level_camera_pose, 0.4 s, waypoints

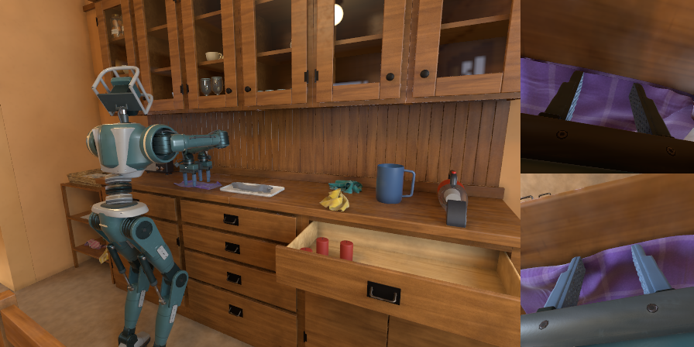R -440 390 1686, 0 100 0, -88 0 47, 56. L -373 390 1796, 1 100 0, 86 -1 -52, 56. Base. Camera 599, -1 20 98, 100 3 0
R390598672500600500412500547056 L407598699501600500586499448056 B500500500

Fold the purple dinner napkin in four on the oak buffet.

R390600672 L407600699501600500586499448056
